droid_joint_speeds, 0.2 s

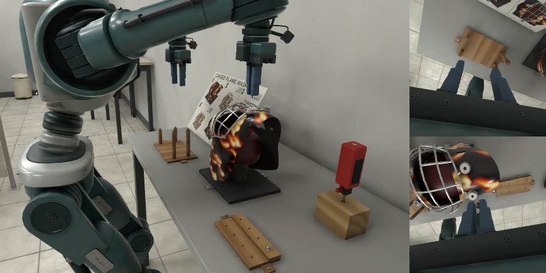R joints 112 38 -100 105 107 -89 58, 435 -142 324, 1 -1 -100, 11 -99 1, 8. L joints 115 75 -109 128 -82 90 -111, 345 300 271, 1 0 -100, 30 -95 0, 46. Torso joints 403. Base. Camera 66 -847 489, 30 89 -35, 95 -32 2

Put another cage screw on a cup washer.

[-0.06, -0.13, 0.01, -0.08, -0.03, 0.04, 0.05, 1.00, 0.00, 0.00, 0.00, 0.00, 0.00, 0.00, 0.00, 0.58, 0.000, 0.000, 0.000, 0.00]
